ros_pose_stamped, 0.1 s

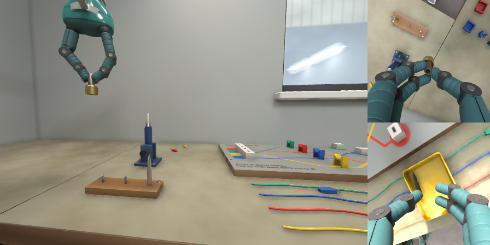R 409 -472 35, 34 4 -94, -40 -90 -18, 19, tips 0 -19 146, 12 18 146, -12 17 146. L 459 239 205, -1 1 -100, -40 92 1, 0, tips 0 10 145, 12 -11 146, -12 -3 145. Base. Camera 188 11 122, 99 12 -6, 12 -99 0
right_pose: {position: {x: 0.4093, y: -0.4719, z: 0.0354}, orientation: {x: -0.960, y: 0.220, z: -0.164, w: 0.058}}
right_gripper: {position: 0.0194}
right_thumb: {thumb_x: 0.0000, thumb_y: -0.0188, thumb_z: 0.1456}
right_index: {index_x: 0.0115, index_y: 0.0182, index_z: 0.1464}
right_middle: {middle_x: -0.0115, middle_y: 0.0172, middle_z: 0.1461}
left_pose: {position: {x: 0.4590, y: 0.2393, z: 0.2045}, orientation: {x: 0.202, y: -0.979, z: -0.003, w: 0.004}}
left_gripper: {position: 0.0000}
left_thumb: {thumb_x: 0.0000, thumb_y: 0.0097, thumb_z: 0.1451}
left_index: {index_x: 0.0115, index_y: -0.0111, index_z: 0.1462}
left_middle: {middle_x: -0.0115, middle_y: -0.0033, middle_z: 0.1450}
base: {forward: 0.0000, left: 0.0000, turn_left: 0.000}

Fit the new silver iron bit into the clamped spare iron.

right_pose: {position: {x: 0.4082, y: -0.4721, z: 0.0615}, orientation: {x: -0.960, y: 0.220, z: -0.164, w: 0.058}}
right_gripper: {position: 0.0198}
right_thumb: {thumb_x: 0.0000, thumb_y: -0.0190, thumb_z: 0.1456}
right_index: {index_x: 0.0115, index_y: 0.0183, index_z: 0.1463}
right_middle: {middle_x: -0.0115, middle_y: 0.0174, middle_z: 0.1462}
left_pose: {position: {x: 0.4590, y: 0.2395, z: 0.2047}, orientation: {x: 0.202, y: -0.979, z: -0.003, w: 0.004}}
left_thumb: {thumb_x: 0.0000, thumb_y: 0.0059, thumb_z: 0.1434}
left_index: {index_x: 0.0115, index_y: -0.0044, index_z: 0.1434}
left_middle: {middle_x: -0.0115, middle_y: -0.0032, middle_z: 0.1450}
base: {forward: 0.0000, left: -0.0002, turn_left: 0.000}
